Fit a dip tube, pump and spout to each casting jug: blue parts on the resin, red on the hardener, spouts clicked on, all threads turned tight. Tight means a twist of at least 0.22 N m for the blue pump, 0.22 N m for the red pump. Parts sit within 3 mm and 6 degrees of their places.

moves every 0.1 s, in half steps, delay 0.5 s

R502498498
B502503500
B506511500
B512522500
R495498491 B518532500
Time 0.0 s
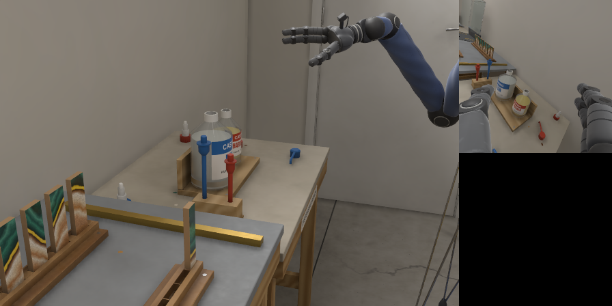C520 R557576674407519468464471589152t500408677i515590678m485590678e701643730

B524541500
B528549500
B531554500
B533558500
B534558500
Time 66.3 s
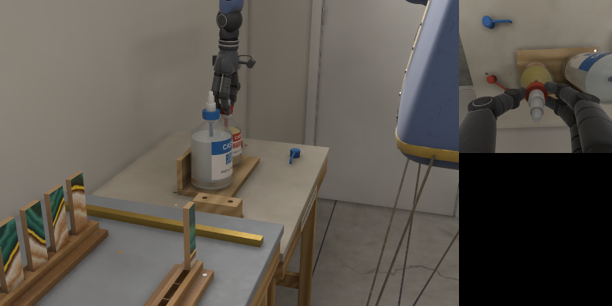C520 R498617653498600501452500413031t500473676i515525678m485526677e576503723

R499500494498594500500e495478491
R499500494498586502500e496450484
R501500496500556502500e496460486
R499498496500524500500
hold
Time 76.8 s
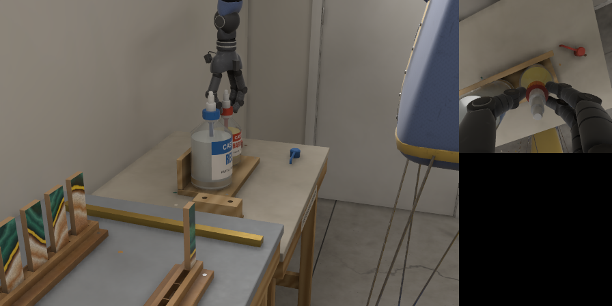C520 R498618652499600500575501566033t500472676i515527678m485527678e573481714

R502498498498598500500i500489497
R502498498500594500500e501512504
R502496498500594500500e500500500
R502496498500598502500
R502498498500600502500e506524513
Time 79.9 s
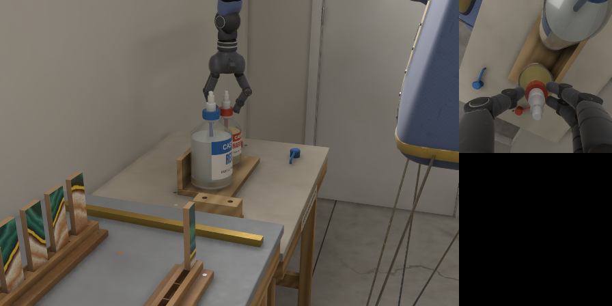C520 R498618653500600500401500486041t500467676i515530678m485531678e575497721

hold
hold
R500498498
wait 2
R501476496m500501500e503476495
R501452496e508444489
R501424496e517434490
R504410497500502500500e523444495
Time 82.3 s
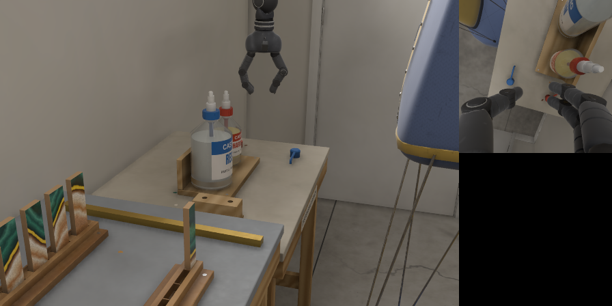C520 R530609666500600500400500509048t500464676i515534678m485534678e606486733

R562588523500514500500
R551582519500512500500e552578523
R540570514500508500500e545578518
R525554508502504500500e521554509
R510540503e505528503
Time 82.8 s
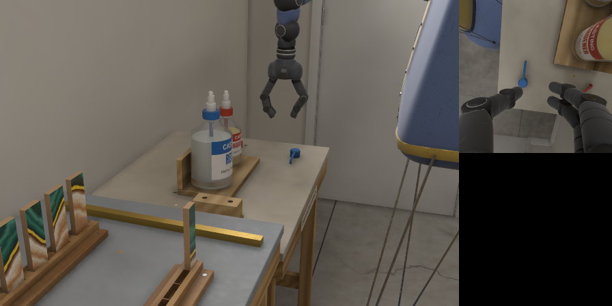C520 R548632673500600500403500524048t500464676i515534678m485534678e619502741

R502522498
hold
hold
hold
hold
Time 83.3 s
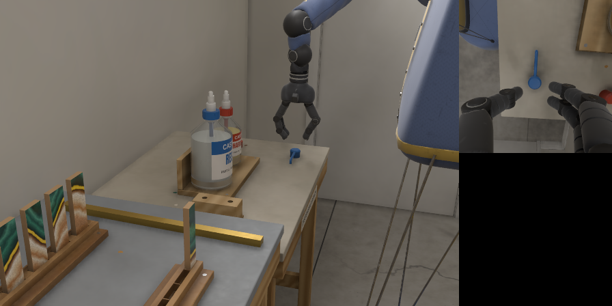C520 R557649677500600500405500530048t500464676i515534678m485534678e626517745

hold
R500496498
hold
R500496498
hold
hold
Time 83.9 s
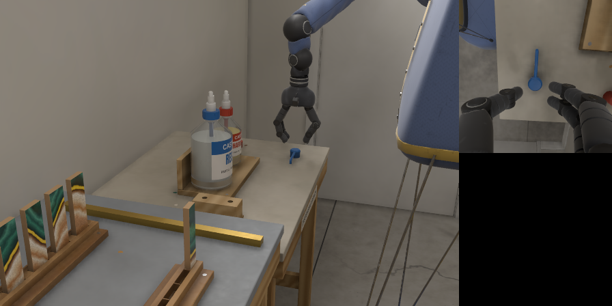C520 R557651677500600501405500530048t500464676i515534678m485534678e626517745

R503514493
R505530489498500500500t500499500
R505540489t500503500i500497500m500497500e500538502
R503540493t500502500i500498500m500498500e505552503
R504536497t500504499i500497499m500496499e505542503
R504528497500500500500t500502500i500498500m500497500e505530503
R502512498t500503500i500496500m500496500e504512501
R500502498500502500500t500503501m500496501
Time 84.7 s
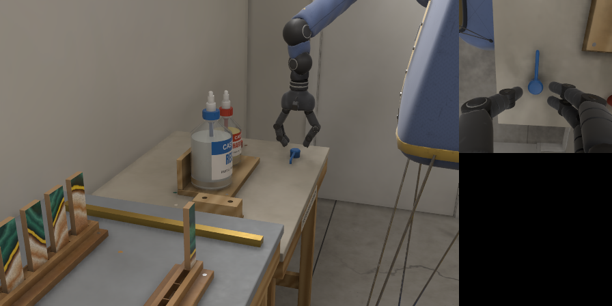C520 R557655676500600500405500530048t500464676i515534678m485534678e625519744

Rt500503501i500496501m500496501
Rt500504500i500496500m500495500
Rt500505500i500496500m500494500
Rt500505500i500495500m500494500
Rt500504500i500495500m500494500
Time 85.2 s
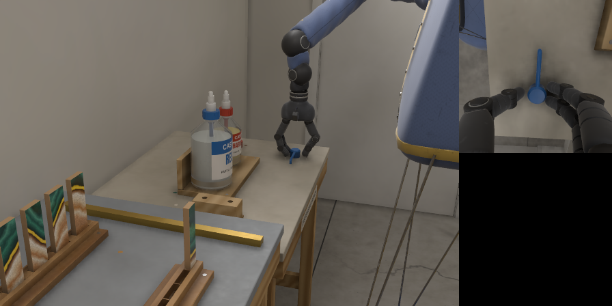C520 R557662676500600499405501530038t500469676i515529678m485529678e624527745

Rt500499500i500495500m500500499
Rt500501500i500499500m500498499
Rt500507498i500497499m500494498
Rt500513496i500494498m500490497
hold
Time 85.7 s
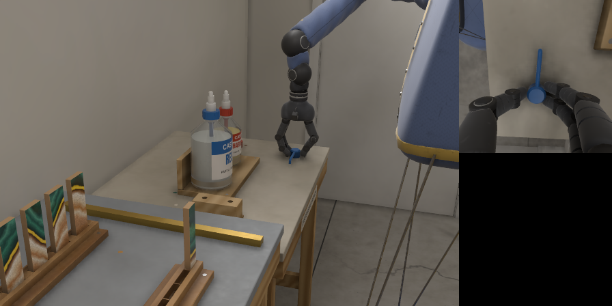C520 R557662676500600499405501531028t500474677i515524678m485524679e624527745

Ri500493497
R502498498
Ri500493498
Rm500490497
hold
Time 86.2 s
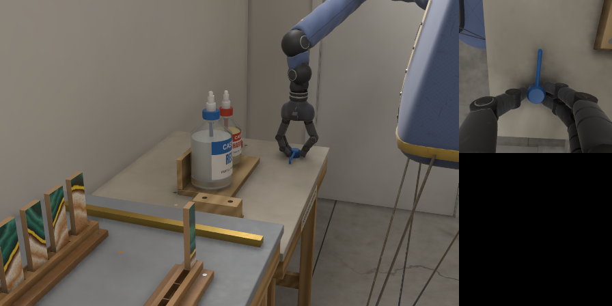C520 R557662676500600499405501531025t500475676i515522678m485523678e624527745

hold
R502476498
R499452496500498500500
R493426491500490500500
R485414480500480500500e498456498
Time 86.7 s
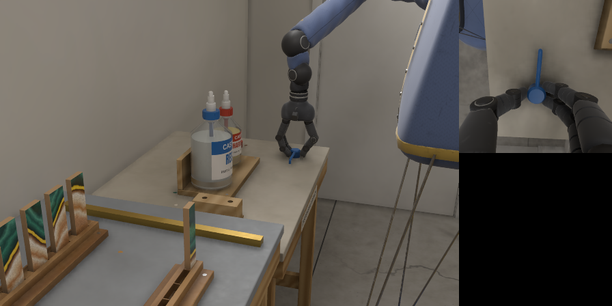C520 R557662676500600499405501531025t500475676i515522678m485523678e624527745

R471406470502472500500t500512496i500491497m500489497e475448493
R458404460502466498500t500514495i500490497m500488496e454446488
R449406451502462498500t500515495m500487496e439446482
R444410445500458498500e432444475
R441414444500456498500e429446472
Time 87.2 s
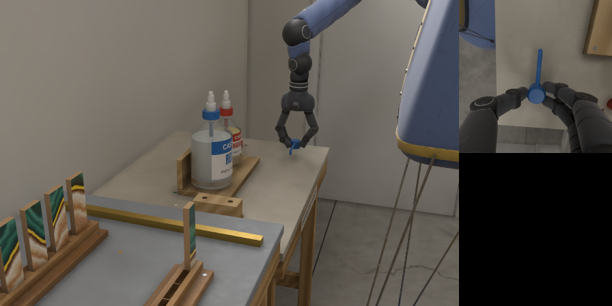C520 R556649674500600499403500524025t500475676i515522678m485523678e625521745

R441418442500454498500e429446468
R439422440500454498500e431450467
R437424438500454500500e430450462
R435428439500454500500e431444457
R436432436500452500500e434416445
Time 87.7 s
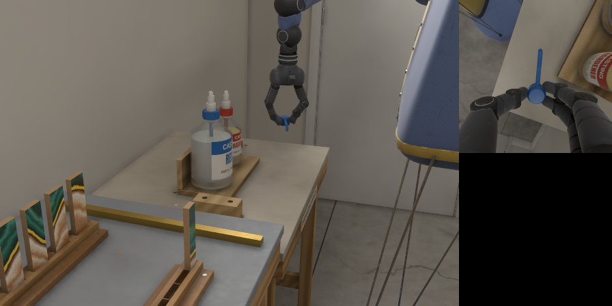C520 R544628664500600500400500493024t500476676i515522678m485522678e613509741

R434432435500452498500e435388428
R432432435500452500500e441398426
R430434433498452500500e444430433
R430438433498454500500e445454439
R428442434498458500500e443464438
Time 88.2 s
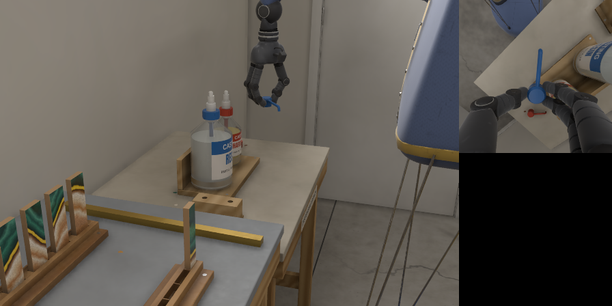C520 R526607647501600500415501448024t500476676i515522678m485522678e589488726

R427444430500460500500e442466434
R427450428500464500500e442472432
R429460429498466500500e444478433
R439476438498472500500
R451494453500480500500
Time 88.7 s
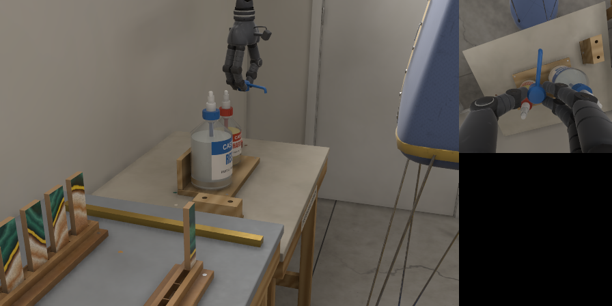C520 R509592632502600500441501419024t500476676i515522678m485522678e576470711

R469514470500488500500
R486526486500494502500
R497520494500496502500
hold
hold
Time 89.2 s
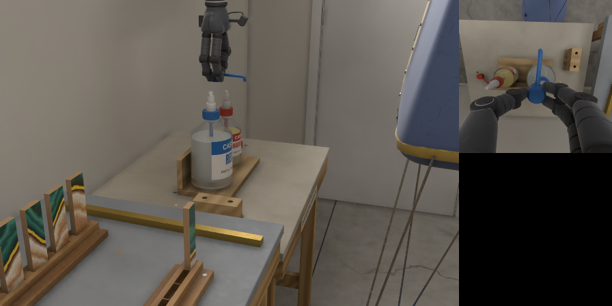C520 R490583614503600500469501405024t500476676i515522678m485522678e558462690

R501498496
hold
hold
hold
R501498496
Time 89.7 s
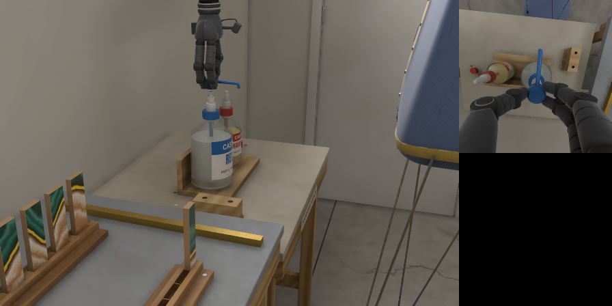C520 R488587612503600500472501404024t500476676i515522678m485522678e555465688

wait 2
R502498498
R502500498498500502500
R502502498499502504500
R502502500497502505500
R502502498497500507500
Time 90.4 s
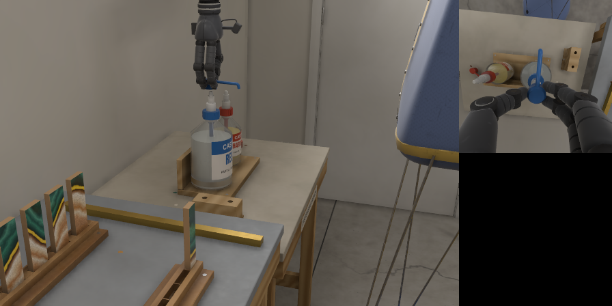C520 R488587612503600500472501404024t500476676i515522678m485522678e555465688

R502502498497500507500
R502504498497502507500
R502508498
R502512498e501508506
R501510496
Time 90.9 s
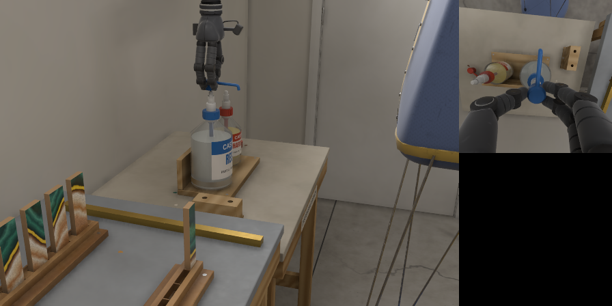C520 R488588612499600498471498404024t500476676i515522678m485522678e557466691

hold
hold
hold
R500504498t500518493i500486495m500485495
R500510498t500530486i500477490m500475490
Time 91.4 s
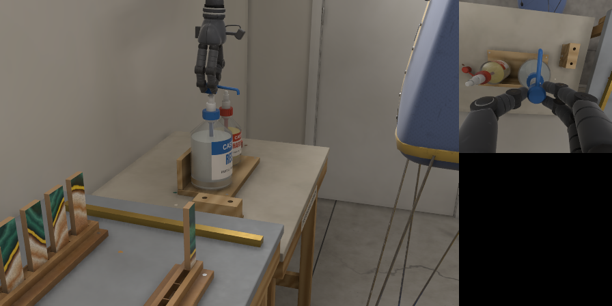C520 R488591612496600497471496404024t500476676i515522678m485522678e558468693

R502514498t500537481i500471487m500469487
R502514498t500532484i500475489m500473489
R501518496t500530486i500477491m500474490
R501524496t500533484i500474489m500471488
R501526496t500536481i500472488m500468486
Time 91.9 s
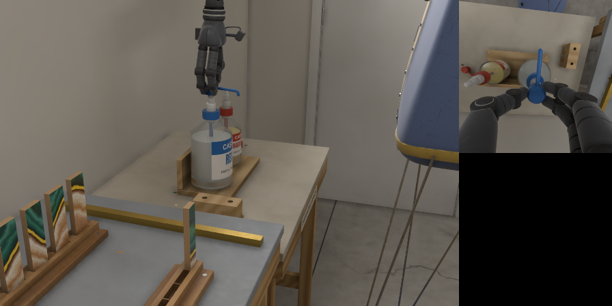C520 R488592612497600497471496404023t500476676i515521677m485522678e557469693

R501526496
hold
hold
hold
R501516496
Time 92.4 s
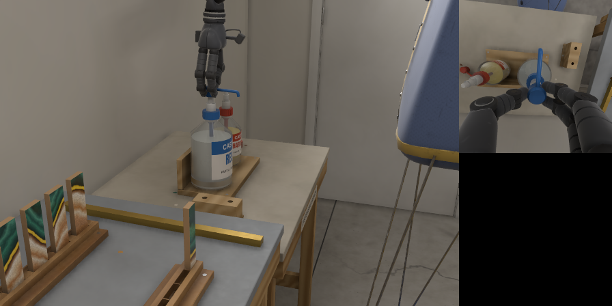C520 R488593612496600497471496405022t500477675i515521677m485522678e557470693

R501506496
R501500496
R501494496
R501494496
R501494496
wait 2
R501498496t500519492i500485495m500483494
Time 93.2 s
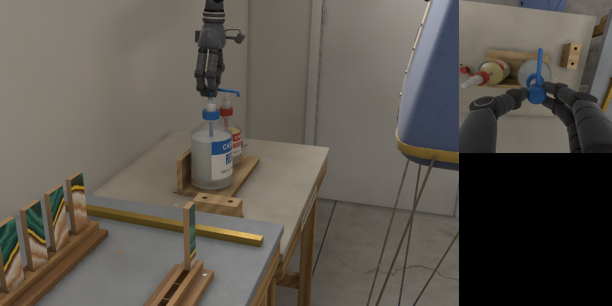C520 R488593612497600497471496404022t500477675i515521677m485522678e557470693

R501500496t500501500i500499500m500499500
Rt500499500i500501500m500501500
Rt500498500i500503500m500503500
Rt500498500i500504500m500504500
Rt500495500i500507500m500507500
Rt500493501i500507501
Rt500496501
hold
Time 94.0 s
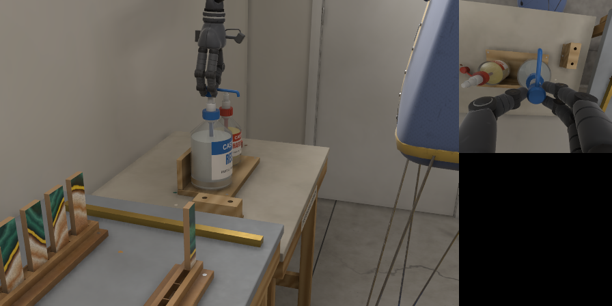C520 R488593612496600497471496404026t500474676i515522677m485523678e557470694

hold
hold
hold
hold
R502478498t500496500i500504500m500504500e508486501
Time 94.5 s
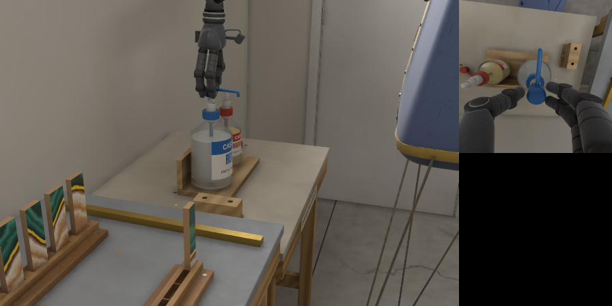C520 R488593612496600497471496404040t500468676i515530678m485530678e557470694

R504458499e516474500
R510444503500496500500
R521446507500494500500
R540456525502490500500
R559476544502488500500e557486542
R567500561502484500500e565500557
R565518572502482500500e566514563
R557538577502480498500e559526562
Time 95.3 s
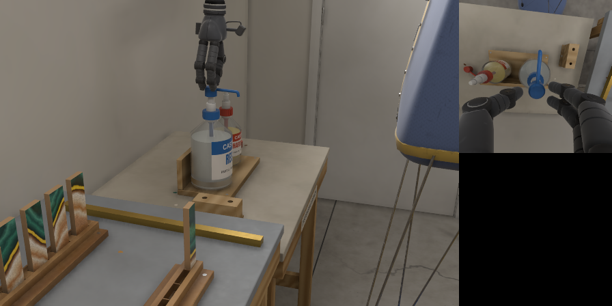C520 R489585613496600497472496404048t500464677i515534678m485534678e562464695

R548550580502480498500e553534557
R540556581502478498500e548538554
R534558580504476499500e544542550
R527562579504476499500e541544547
R523564579504476499500e538544541
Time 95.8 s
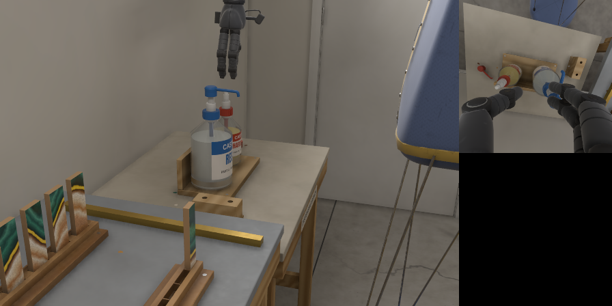C520 R504584628496600497486497401048t500464677i515534678m485535678e578464709

R519564578502476500500e536544537
R517564578502476500500e535542535
R511566579504476499500e529550534
R507566580504476499500e530578542
R504566582504478499500
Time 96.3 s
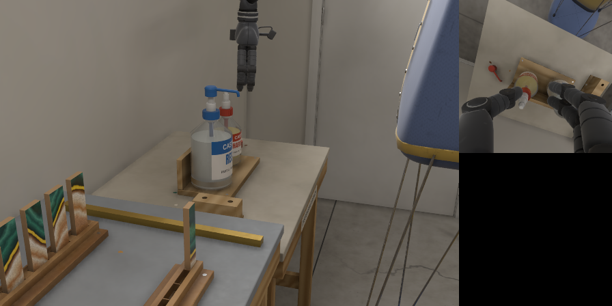C520 R513598648497600498505498400048t500464677i515534678m485535678e588472719

R498564583502478500500
R490562582502478500500e518562524
R483562581504480499500e516568524
R477562578504482501500
R470564571502484502500
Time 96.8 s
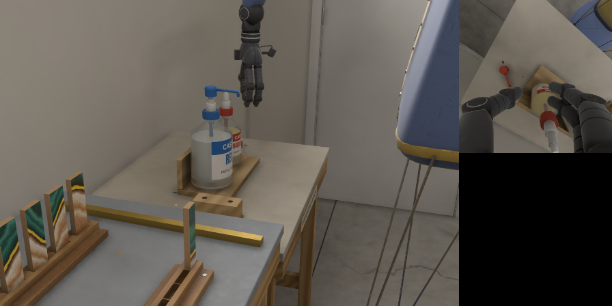C520 R516616669499600498527499404048t500464677i515534678m485535678e597486729

R471564553502486502500
R479562533502488502500e478550499
R488550514e488556504
R496536503e497546505
R502518498e496528501
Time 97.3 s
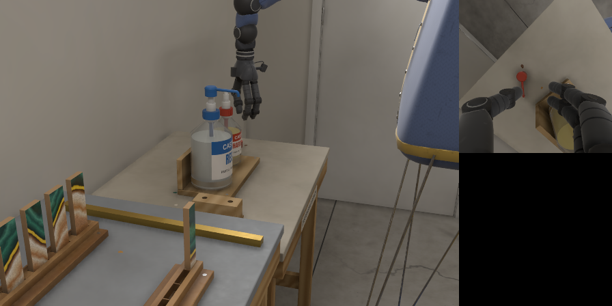C520 R512636693500600499546499411048t500464677i515534678m485535678e600503735

hold
hold
R501496496500500500500
R502500498
R502514500
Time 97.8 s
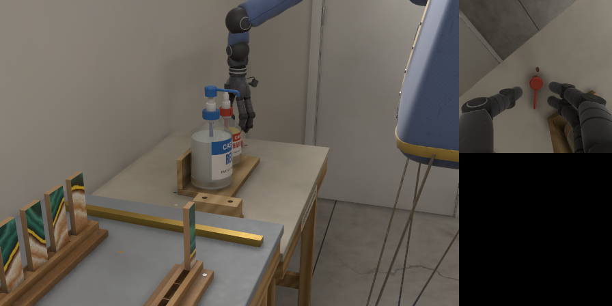C520 R508649700500600500552499415048t500464677i515534678m485535678e597512736

R504530499m500499500
R504542499t500504499i500497499m500496499
R502544498t500502500i500498500m500498500
R500536498t500505499i500496499m500496499
R502526498t500502500i500498500m500497500
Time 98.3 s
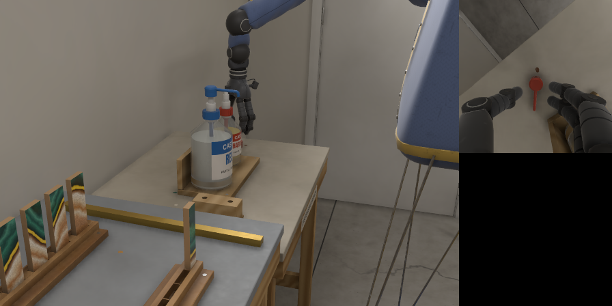C520 R508650700500600500552500415048t500464677i515534678m485535678e597514736

R502512498t500504500i500496500m500495500
Rt500503501i500496501
Rt500503500m500496500
Rt500504500i500495500m500495500
Rt500505500i500494500m500495500
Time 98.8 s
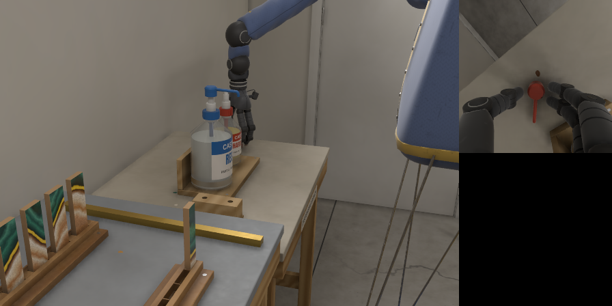C520 R508660700500600500552500415043t500467676i515532678m485532678e595519735

Ri500494500m500495500
Rt500499500i500495500m500501500
Rt500502499i500498499m500498499
Rt500509497i500495498m500494498
Rt500512496i500493497m500492497
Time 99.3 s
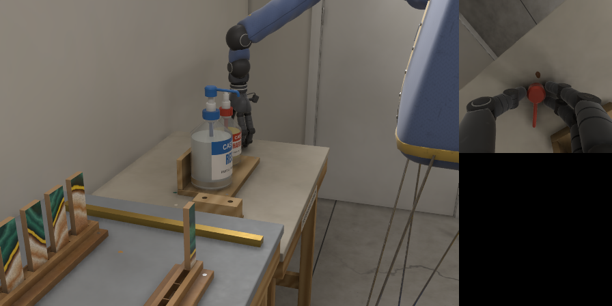C520 R508662700500600500552500415032t500472676i515527678m485526678e595520735

R500494498t500511497m500492498
R500478498
R499458496500498500500e506478501
R501434494500484500500t500509497e506462499
R501418492502466500500
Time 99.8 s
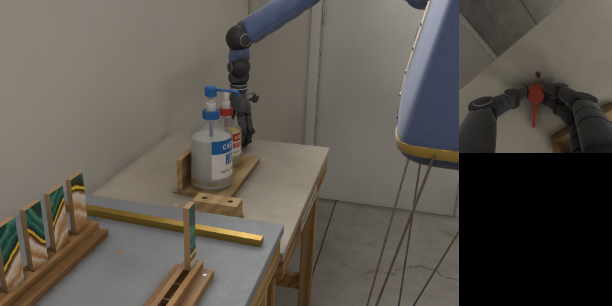C520 R508662700500600500552500415026t500474676i515523678m485523678e595520735

R498404486502448498500
R497398478500436498500t500511496i500492497m500491497
R493394469500428498500t500512496i500491497m500490497e496434486
R492398461500422498500t500513496i500490497m500489497e489432481
R489402453500416498500e485434478
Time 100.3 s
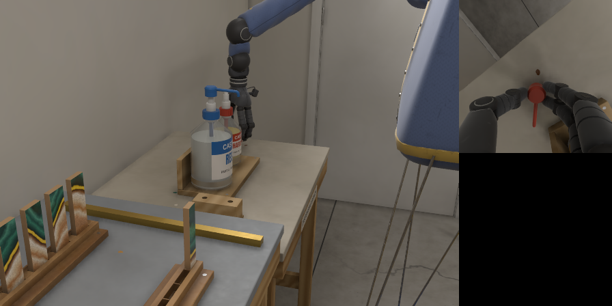C520 R508652700500600500559500419025t500475676i515522678m485523678e597512736

R488404447500412498500e484436476
R488408443500412498500e480436473
R487410437500410498500e477438469
R486416431500412498500e475440467
R483418426500414498500e471444464
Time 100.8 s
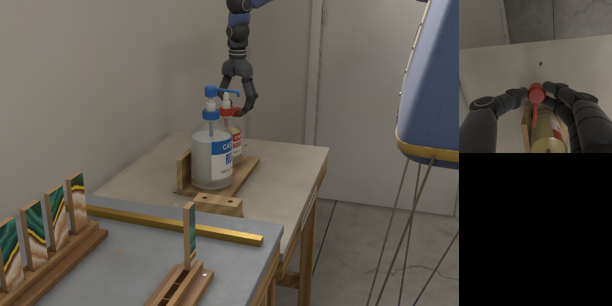C520 R506627693500600500595500469025t500476676i515522678m485523678e597495732

R482424420500418498500e468444460
R482434418500422498500e466450458
R482448418498432500500e464462461
R485464421498444500500e462472463
R487490437500460498500e463486471
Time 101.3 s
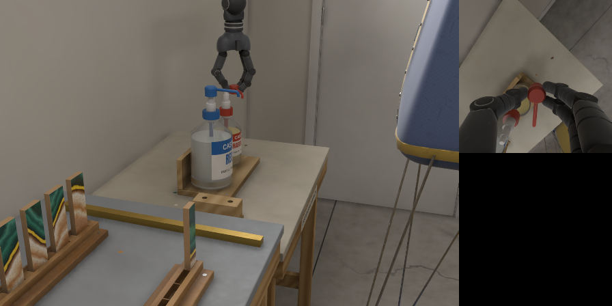C520 R503604677501600500588499548025t500476676i515522678m485523678e592477724

R491512453500470498500e467502480
R494526473498480500500e477516493
R498528488498488500500
R501518496
hold
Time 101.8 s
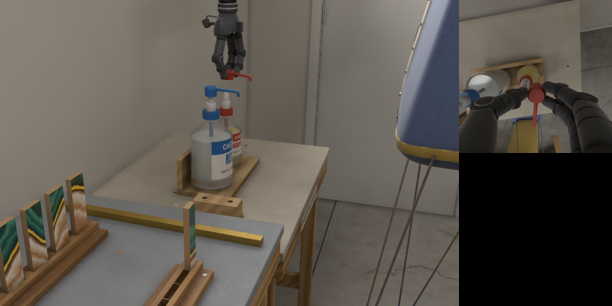C520 R499591659501600500548499588025t500476676i515522678m485523678e584468715

hold
hold
hold
R502502498502500500500
R502506498504498497500
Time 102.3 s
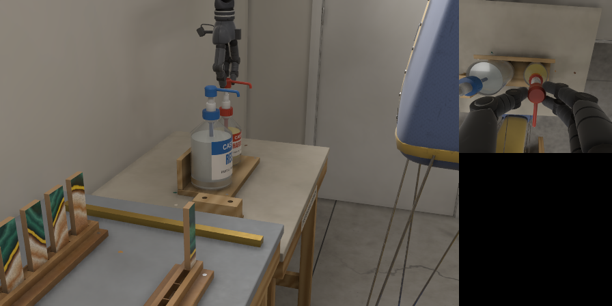C520 R498596653502600500532500595025t500476676i515522678m485523678e578469712

R501508496
R501508496
R504510497502500500500
R504510497
hold
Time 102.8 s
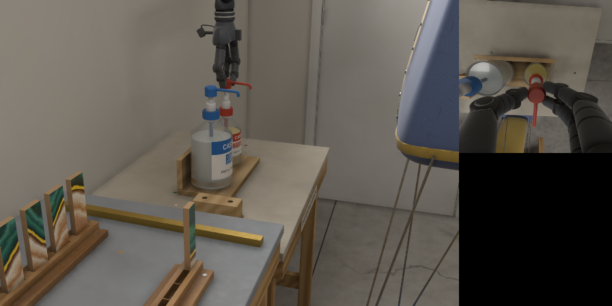C520 R498597652502600500532499595025t500476676i515522678m485523678e578469711

Rm500488496
hold
hold
R500502498t500523491i500483494m500481493
R500510498t500534482i500473488m500471487
